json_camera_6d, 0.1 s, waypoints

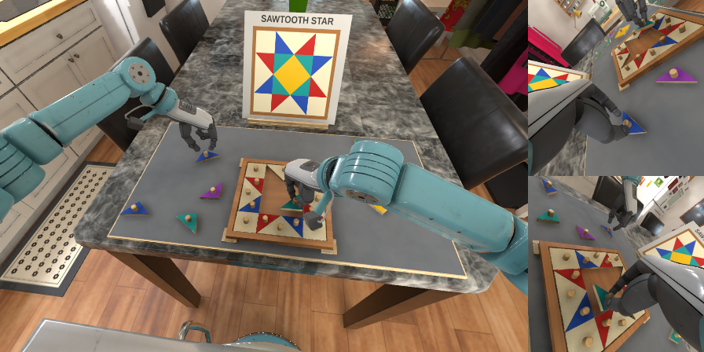R 71 49 518, -1 60 80, -51 -69 51, 1, tips 15 35 124, 16 57 125, 7 45 64. L -162 -79 640, 0 63 78, -99 11 -8, 10, tips 15 -29 124, 15 -65 126, 6 -43 74. Base. Camera 1418, 0 -62 -78
{"right": {"position": [0.071, 0.049, 0.518], "rotation": [-0.860, 0.400, -0.317, -0.510, -0.690, 0.514], "gripper": 0.001, "thumb": [0.015, 0.035, 0.124], "index": [0.016, 0.057, 0.125], "middle": [0.007, 0.045, 0.064]}, "left": {"position": [-0.162, -0.079, 0.640], "rotation": [0.134, 0.772, -0.621, -0.991, 0.107, -0.081], "gripper": 0.010, "thumb": [0.015, -0.029, 0.124], "index": [0.015, -0.065, 0.126], "middle": [0.006, -0.043, 0.074]}, "base": [0.000, 0.000, 0.000]}

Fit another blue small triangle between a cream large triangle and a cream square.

{"right": {"position": [0.071, 0.051, 0.521], "rotation": [-0.858, 0.401, -0.320, -0.513, -0.689, 0.513], "gripper": 0.000, "thumb": [0.016, 0.048, 0.120], "index": [0.018, 0.045, 0.121], "middle": [0.006, 0.045, 0.064]}, "left": {"position": [-0.162, -0.077, 0.641], "rotation": [0.135, 0.773, -0.620, -0.991, 0.107, -0.083], "gripper": 0.010, "thumb": [0.015, -0.028, 0.124], "index": [0.015, -0.065, 0.126], "middle": [0.006, -0.044, 0.074]}, "base": [0.000, 0.000, 0.000]}
